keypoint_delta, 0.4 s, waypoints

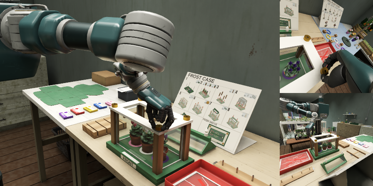R 68 353 753, 1 100 1, 95 0 -31, 18, tips 14 31 124, 24 63 125, 6 64 125, -10 42 57, -22 42 51. Base. Camera 565, 0 30 95, 100 -1 0

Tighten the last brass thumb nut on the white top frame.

R500500503529500507472501488t503511497i499497499m500495498r500501499l501499500 B500500500
